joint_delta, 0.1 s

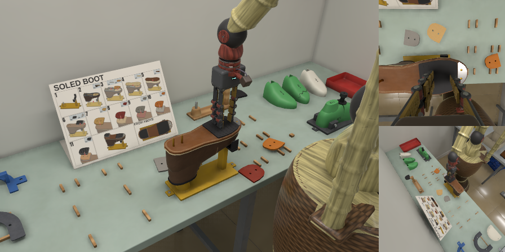R joints -12 -6 41 109 0 36 14, 440 87 222, 0 0 -100, -4 -100 0, 40. Torso joints 299. Base. Camera -251 759 835, 66 -50 -56, -60 -80 2

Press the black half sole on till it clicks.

R499503502499500496501500 B500500500
